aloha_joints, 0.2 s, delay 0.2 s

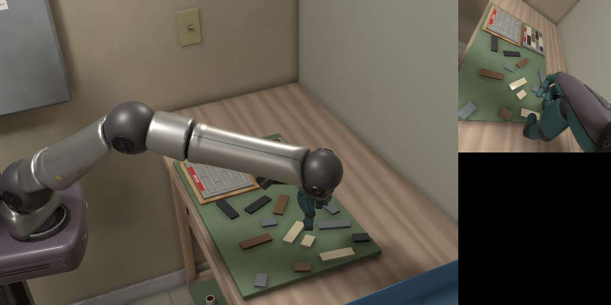R joints 32 57 11 45 27 87 -105, 637 -181 175, 0 0 -100, 24 97 0, 20, tips 17 22 106, 17 72 108, 6 43 74, -10 40 66, -21 39 60. Torso joints 706. Base. Camera 344 -1052 969, 13 82 -56, 98 -20 -7
[0.556, 0.996, 0.193, 0.782, 0.469, 1.520, -1.830, 0.21, 0.017, 0.022, 0.106, 0.017, 0.072, 0.108, 0.006, 0.043, 0.074, -0.010, 0.040, 0.066, -0.021, 0.039, 0.060, 0.706, 0.000, 0.000, 0.000]

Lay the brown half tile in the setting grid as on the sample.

[0.555, 1.000, 0.189, 0.784, 0.472, 1.517, -1.835, 0.21, 0.016, 0.022, 0.106, 0.017, 0.071, 0.108, 0.006, 0.043, 0.074, -0.010, 0.040, 0.066, -0.021, 0.039, 0.060, 0.664, 0.000, 0.000, 0.000]
